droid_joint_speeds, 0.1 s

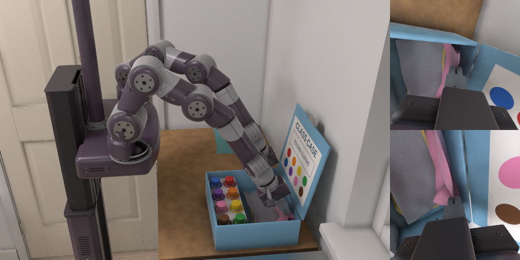R joints 8 25 82 40 63 5 -160, 558 -246 103, 52 0 -86, 86 0 52, 2. L joints -34 55 32 57 -42 21 161, 556 -77 108, 42 0 -91, 91 0 42, 2. Torso joints 877. Base. Camera 163 -1273 1009, 8 87 -49, 100 -10 -1

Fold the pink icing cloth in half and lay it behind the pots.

[-0.03, 0.29, -0.93, 0.97, -0.34, -0.08, 0.37, 0.94, 0.02, 0.13, -0.27, 0.19, 0.58, 0.03, -0.59, 1.00, -0.006, 0.000, 0.000, 0.00]
